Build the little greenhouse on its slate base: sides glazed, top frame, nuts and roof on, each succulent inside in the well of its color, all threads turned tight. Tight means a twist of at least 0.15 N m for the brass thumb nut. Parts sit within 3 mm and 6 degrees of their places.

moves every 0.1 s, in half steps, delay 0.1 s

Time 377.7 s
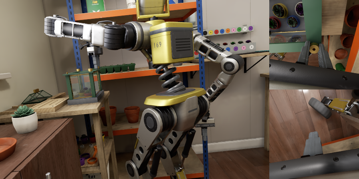C510 R593635497496599486400497506000e619524466 L443515528500600500535500594021e415461462

L500502500500608500500
L500502500500608500500
L500502500500606500500
L500502500500600500500
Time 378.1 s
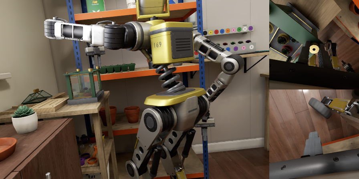C510 R593635497496599486400497506000e619524466 L443515528501600500592499539021e414463462

L500502500500564500500
hold
hold
hold
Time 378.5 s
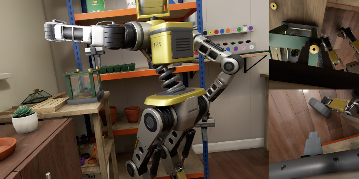C510 R593635497496599486400497506000e619524466 L443515528501600500600499492021e414465463

L500502500500456500510e502490498
L500502500500410500500
L500500500500394500500
L500498500500392500500e504484497
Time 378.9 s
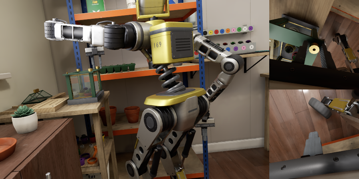C510 R593635497496599486400497506000e619524466 L443515528501600500597500524031e414464462

L500500500500392500500
L500498500500394500500
L500500500500394500500
L500500500500392500500e504484499
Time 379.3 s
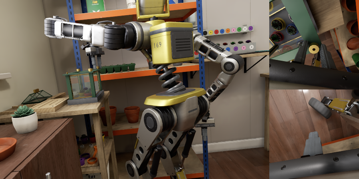C510 R593635497496599486400497506000e619524465 L443515528501600500558500581031e415461462

L500500500500392500500
L500498500500392500500
L500500500500394500500
L500500500500394500500e506484499
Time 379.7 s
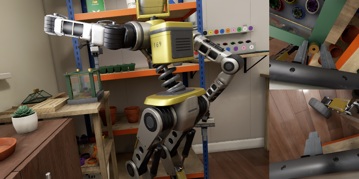C510 R593635497496599486400497506000e619524466 L443515528500600500472500596031e415458462

L500500500500392500500
L500498500500392500500
L498500502500392500500e506482499
L500500500500392500500
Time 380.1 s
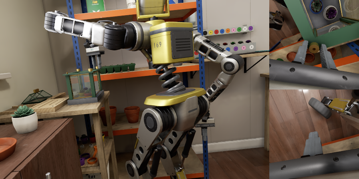C510 R593635497496599486400497506000e619524466 L443515528500600500411500546031e416455461

L500500500500394500500
L500500500500394500500
L500500500500392500500e510480500
L502500500500392500500
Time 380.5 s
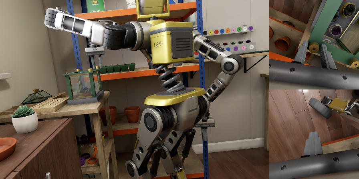C510 R593635497496599486400497506000e619524466 L443515528500600500405500468031e418452461

L500500500500394500500
L500500500500394500500
L500498500500392500500e513476502
L500498500500392500500
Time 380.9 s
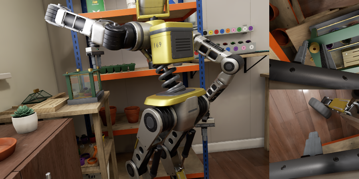C510 R593635497496599486400497506000e619524465 L443515528500600500449500414031e420448461

L500500500500394500500
L500502500500394500500
L500500500500394500500e517476503
L500498500500400498500
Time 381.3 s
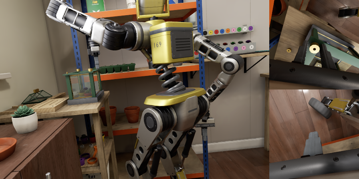C510 R593635497496599486400497506000e619524466 L443515528500600500536500407031e422443461

L500500500500436498500
hold
L500500500
hold
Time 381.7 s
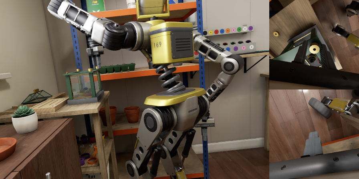C510 R593635497496599486400497506000e619524466 L443515528501600500575500434031e424440461

L500500500500508500485
L500500500500544500500
L500500500500584500500
L500500500500604502500
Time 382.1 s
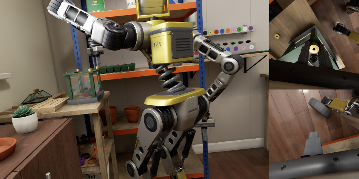C510 R593635497496599486400497506000e619524466 L443515528501600500571500429021e424441461

L500500500500608502500
L500500500500608500493e490518500
L500500500500608500504
L500500500500608500500
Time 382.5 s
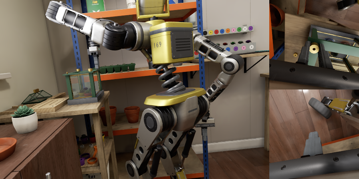C510 R593635497496599486400497506000e619524466 L443515528500600500492500400021e421446461

L500500500500606500500
L500500500500606500500e492516500
L500500500500608500500
L500502500500608500500
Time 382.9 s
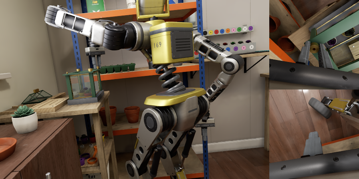C510 R593635497496599486400497506000e619524466 L443515528500600500422500437021e419450461

L500502500500608500500
L500502500500608500500e494514499
L500502500500606500500
L500502500500606500500
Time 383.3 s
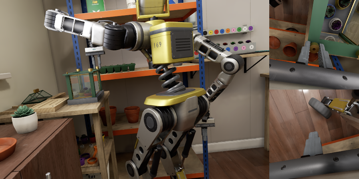C510 R593635497496599486400497506000e619524466 L443515528500600500401500513021e417454461

L500502500500608500500e496512501
L500502500500608500500
L500502500500608500500
L500502500500608500500
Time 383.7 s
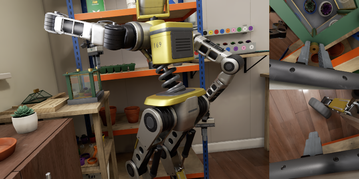C510 R593635497496599486400497506000e619524466 L443515528500600500433500574021e416457461

L500502500500608500500e496510501
L500502500500608500500
L500502500500606500500
L500502500500606500500
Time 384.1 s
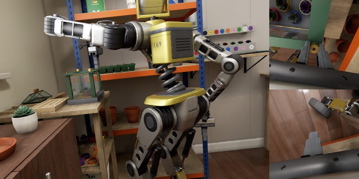C510 R593635497496599486400497506000e619524466 L443515528500600500517500599021e415460462

L500502500500608500500e498510502
L500502500500608500500
L500502500500608500500
L500502500500608500500
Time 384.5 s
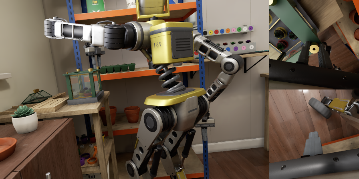C510 R593635497496599486400497506000e619524466 L443515528500600500583500556021e414463462

L500502500500600500500e498508500
L500502500500562500500
L500502500500522500500
hold
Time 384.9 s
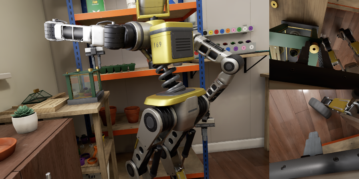C510 R593635497496599486400497506000e619524466 L443515528500600500600500493021e414465463

hold
L500502500500454500510
L500502500500410500500
L500502500500394500500e504484499
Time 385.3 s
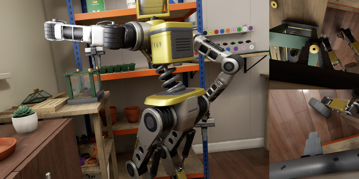C510 R593635497496599486400497506000e619524466 L443515528500600500600500495021e414464463

L500498502500392500500
L500498500500392500500
L500500500500392500500
L500500500500392500500
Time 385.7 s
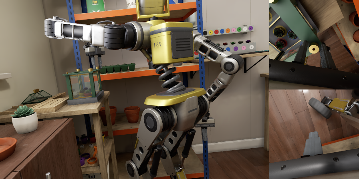C510 R593635497496599486400497506000e619524466 L443515528500600500567500575031e415462462

L500500500500394500500e504484497
L500500500500394500500
L500500500500392500500
L500500500500392500500
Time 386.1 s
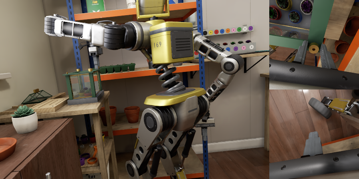C510 R593635497496599486400497506000e619524466 L443515528500600500493500600031e415459462

L500498500500392500500e506482497
L500500500500394500500
L500500500500394500500
L500500500500392500500
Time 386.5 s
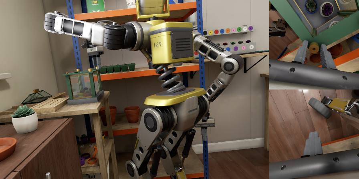C510 R593635497496599486400497506000e619524466 L443515528500600500423500564031e416456462

L500500500500392500500e508480498
L500500500500392500500
L500498500500394502500
L500500500500394500500
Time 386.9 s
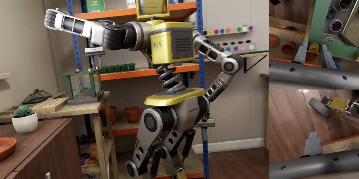C510 R593635497496599486400497506000e619524465 L443515528500600500401500488031e417453461

L500500500500392500500
L500500500500392500500e511478502
L500498500500392500500
L500500500500394500500
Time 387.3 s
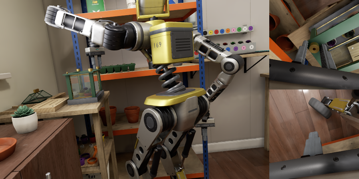C510 R593635497496599486400497506000e619524466 L443515528500600500440500420031e419449461

L500500500500394500500
L500500500500392500500e515476501
L500500500500392500500
L500500500500392500500
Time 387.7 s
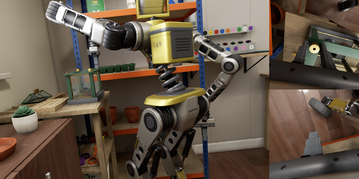C510 R593635497496599486400497506000e619524466 L443515528500600500506500400031e421445461

L500500500500400498500
L500498500500438498500
L500498500500478500500
hold
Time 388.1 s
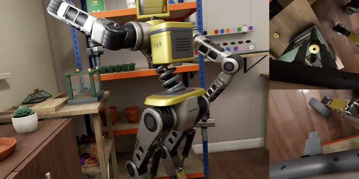C510 R593635497496599486400497506000e619524466 L443515528501600500574499433031e424441461

hold
L500502500500546500485
L500502500500590500500e490516500
L500500500500606500500
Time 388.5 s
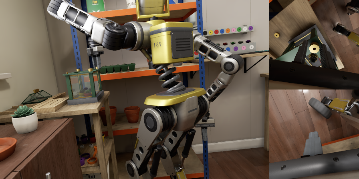C510 R593635497496599486400497506000e619524466 L443515528500600500566500425031e423442461

L500500500500608500500
L500500500500608500500
L500500500500608500500
L500500500500608500500e492516500
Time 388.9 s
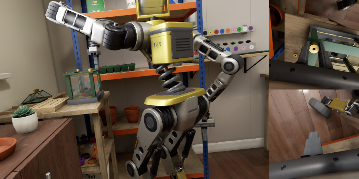C510 R593635497496599486400497506000e619524466 L443515528500600500491500400021e421446461

L500500500500606500500
L500500500500606500493
L500502500500608500504
L500502500500608500500e494512499
